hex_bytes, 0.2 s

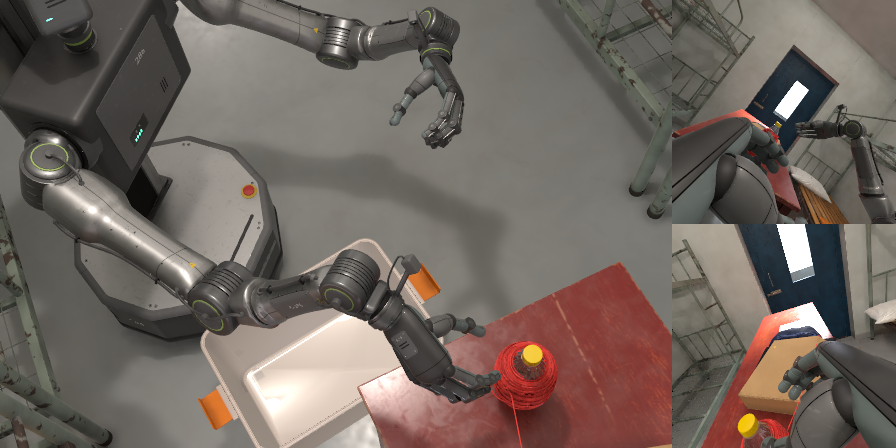R 111 1266 400, 78 61 14, 17 0 -99, 57, tips 18 18 148, 25 93 149, 5 94 149, -15 94 145, -33 96 130. L 21 1345 884, -61 17 -77, -72 27 64, 66, tips 18 -14 148, 25 -98 150, 5 -98 149, -15 -99 145, -33 -101 130. Camera 2321, -8 89 45, 100 9 0

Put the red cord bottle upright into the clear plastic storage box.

81C8038F880080080087A7FD8218028017DF8008007D87FA8007DC8008007EE8008008008008008008006BB800800800800800800800800800800800800800800800
